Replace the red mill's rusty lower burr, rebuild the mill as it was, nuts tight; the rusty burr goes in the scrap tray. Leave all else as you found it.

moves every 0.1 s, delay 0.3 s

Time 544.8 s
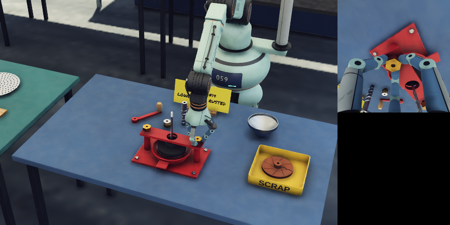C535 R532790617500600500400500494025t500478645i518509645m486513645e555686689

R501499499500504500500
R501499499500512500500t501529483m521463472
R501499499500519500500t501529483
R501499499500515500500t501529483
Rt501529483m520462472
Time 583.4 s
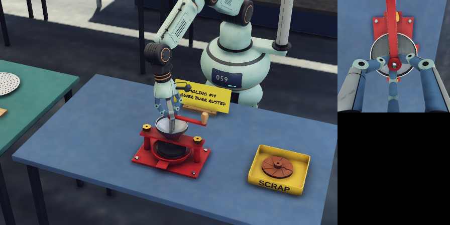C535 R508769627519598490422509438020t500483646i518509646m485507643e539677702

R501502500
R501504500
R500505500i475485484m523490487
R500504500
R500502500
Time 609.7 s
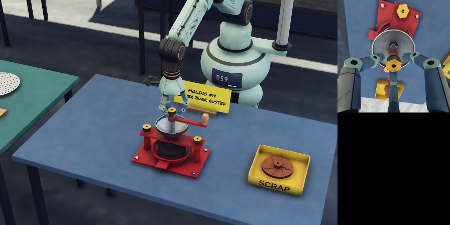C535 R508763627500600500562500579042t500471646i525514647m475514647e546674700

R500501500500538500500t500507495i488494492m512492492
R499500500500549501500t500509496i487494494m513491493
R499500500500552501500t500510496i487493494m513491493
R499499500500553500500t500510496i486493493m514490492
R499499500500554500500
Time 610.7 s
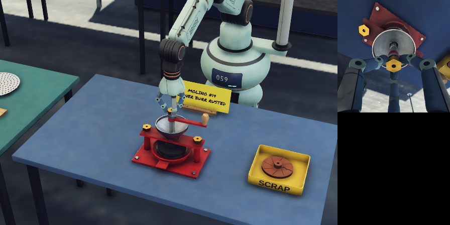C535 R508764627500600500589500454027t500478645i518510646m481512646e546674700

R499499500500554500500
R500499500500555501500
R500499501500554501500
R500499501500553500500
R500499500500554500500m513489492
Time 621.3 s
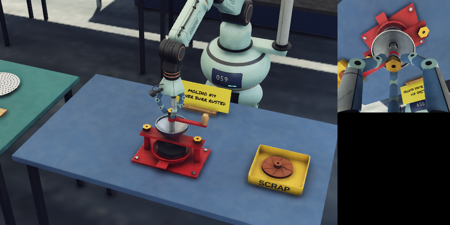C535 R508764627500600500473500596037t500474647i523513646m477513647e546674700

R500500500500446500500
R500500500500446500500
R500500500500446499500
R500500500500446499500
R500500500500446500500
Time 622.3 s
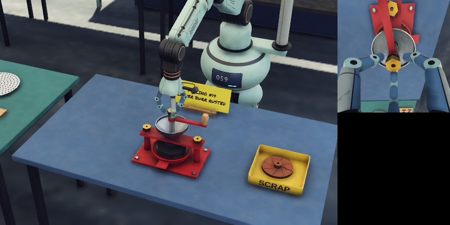C535 R508764627500600500425500434045t500470646i526515646m474516646e546674700

R500500500500445500500
R500500500500446500500
R500500500500447499500
R500500500500447499500
R500500500500446500500
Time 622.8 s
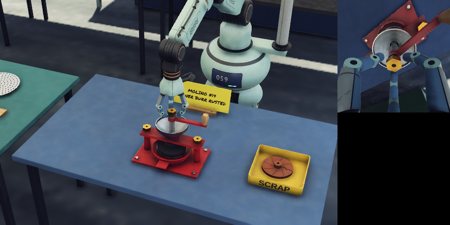C535 R508764627500600500517500401045t500470646i526515646m474516646e546674700

R500500500500446500500
R500500500500447500500
R500500500500446500500
R500500500500446500500
R500500500500446500500
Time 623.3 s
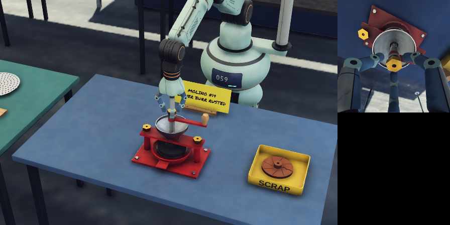C535 R508764627500600500593500462045t500470646i526515646m474516646e546674700

R500500500500447499500
R500500500500450499500
R500500500500469500500
hold
hold
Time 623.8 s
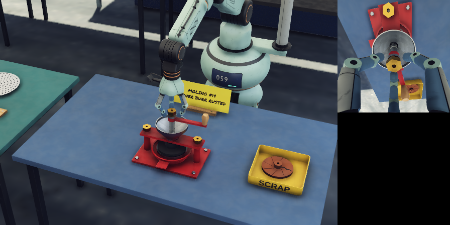C535 R508764627500600500581500559045t500470646i526515646m474516646e546674700

R500500500500500500500
hold
Rt500505500i495497500m505497500
R500500500500502500500t500511500i490494500m510494500
R500500500500506500500t500511500m510494500
R500500500500514500500t500501499i498499499m502498499
R500500500500525500500t500504498i493497497m507496497
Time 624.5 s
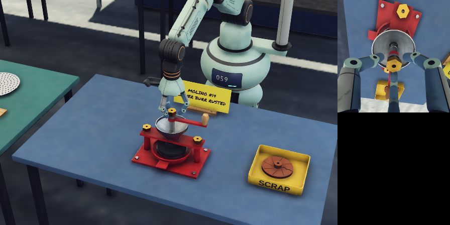C535 R508764627500600500562500579043t500470646i525514646m474515646e546674700

R500500500500538500500t500510495i487494493m513492493
R500500500500549501500t500509497i488495495m510494495
R500500500500553501500m509493495
R500500500500554500500i488496495m510492495
R500500500500554500500t500508497i486495494m511491494
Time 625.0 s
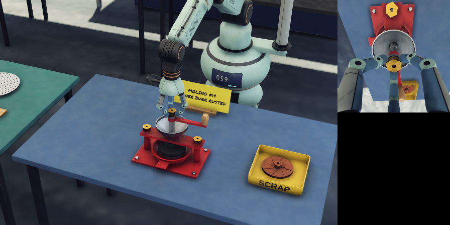C535 R508764627500600500586500551028t500478646i519510646m481512646e546674700

R500500500500554500500t500510496i484494493m513490493
R500500499500555501500t500508497i486496494m511491494
R500500499500554501500t500510496i484495493m513490493
R500500499500555500500
R499500499500554500500i483495492
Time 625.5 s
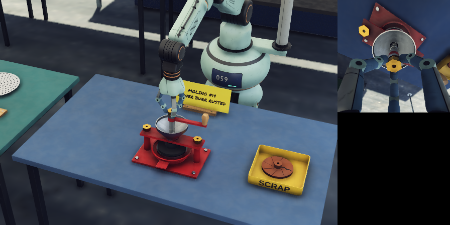C535 R508764627500600500589500454027t500479646i519509646m482512646e546674700

R499500499500554500500m513490493
R499500500500554501500
R499500500500554501500
R499500500499554501500
R499499500499554500500
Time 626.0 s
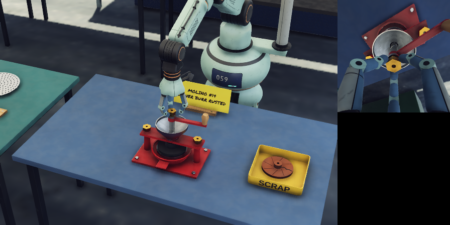C535 R509764627500600500509500400027t500479646i519509646m482511646e546675700

R499499500500554500500
R499500500500555500500
R499500500500554501500
R499499501500553501500t500511495i484496493m513490493
R499500501500554501500
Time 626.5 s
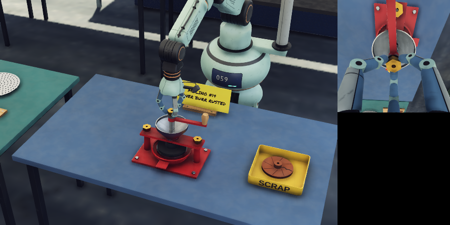C535 R509764627500600500420500440027t500479646i519509646m481511646e546674700

R499500501500554500500
R499499501500554500500
R499499501500555501500
R500500501500554501500
R500500501500554500500
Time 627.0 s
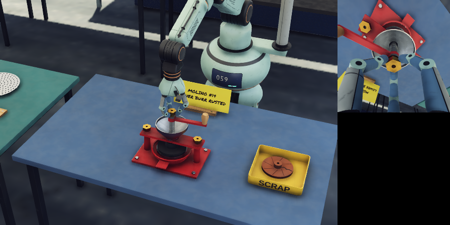C535 R508764627500600500407500536027t500479646i519509646m481511646e546675700

R500499501500555500500
R500499501500555501500i484497493
R500500500500550501500
R500500500500532500500
Rt500508497i486497495m512491494
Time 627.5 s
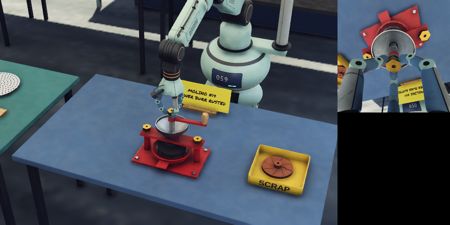C535 R508765627500600500482500598027t500479646i518509646m481511646e546674700

Rt500506497i489499496m509492495
Rt500507497i488498495m510492494
Rt500506498i490498496m509493496
R501499500500498500500t500502499i497499499m503498499
R501499500500495500500t500499500i501500500m499501500
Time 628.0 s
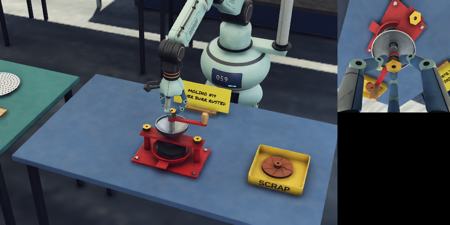C535 R508765627500600500529500596027t500479645i518510646m480511646e546674700

R501500500500486500500t500497500i503502500m498502500
R501500500500475500500t500495500i504502500m496503500
R500500500500462500500t500494500i507504500m495503500
R500500500500452500500
R500500500500448500500i504502500
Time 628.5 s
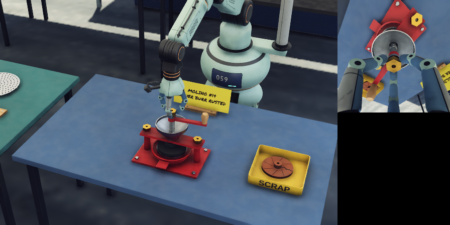C535 R508764627500600500519500598031t500476646i520511646m479512646e546674700

R500500500500447500500
R500500500500446499500
R500500500501447499500t500500501
R499500500500446500500
R500500500500448500500
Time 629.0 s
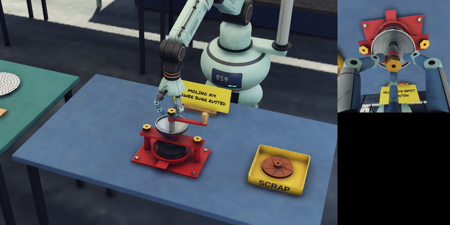C535 R508764627500600500438500578044t500471646i526515646m474515646e546674700

R500500500500447500500
R500500500500446499500
R500500500500447499500
R500500500500447500500
R500500500500446500500
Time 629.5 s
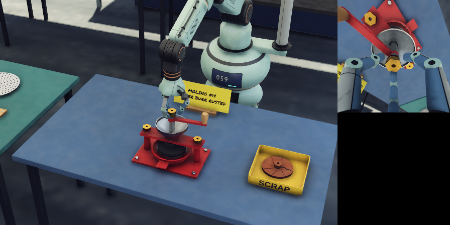C535 R508765627500600500401500490044t500471647i526515646m474515646e546674700

R500500500500447500500
R500500500501447500500
R500500500501447500500
R500500500500447499500
R500500500500447499500
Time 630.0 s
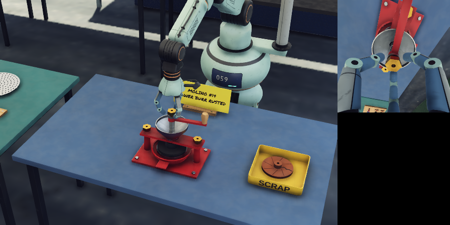C535 R508765627500600500455500411044t500471647i526515646m474515646e546674700

R500500500500447500500
R500500500500446500500
R500500500500447500500
R500500500500446500500
R500500500500447500500
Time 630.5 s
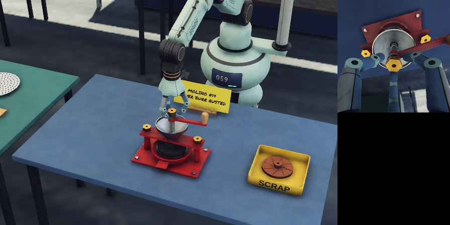C535 R508765627500600500550500414044t500471647i526515646m474515646e546674700

R500500500500447499500
R500500500501446499500
R500500500500446500500
R500500500500448500500
R500499500500450500500
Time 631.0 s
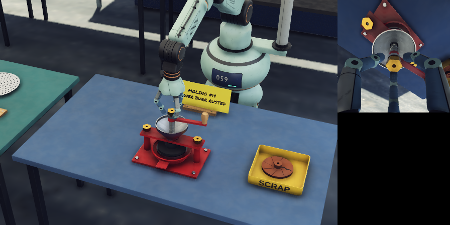C535 R508764627500600500600500495044t500471647i526515646m474515646e546674700

R500500500500469500500
hold
hold
hold
Rt500512500i491495501m510495501
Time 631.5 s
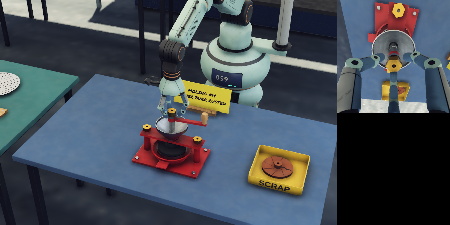C535 R508764627500600500568500573044t500471647i526515646m474515646e546675700

hold
Rt500511500i490495500m510494500
Rt500501499m501499499
Rt500508496i491495496m510494495
Rt500520490i478487487m524486486
Rt500529484i469482477m534480476
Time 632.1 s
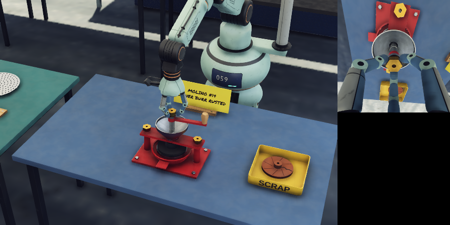C535 R508764627500600500567500574029t500479648i520511648m480512648e546674700

Rt500525487i473484482m530483481
R500499500500503500500i473484482
R500499500500508500500
R500499501500520500500
R500499501500535500500
R500499501500545500500t500525487i470484480m530483480
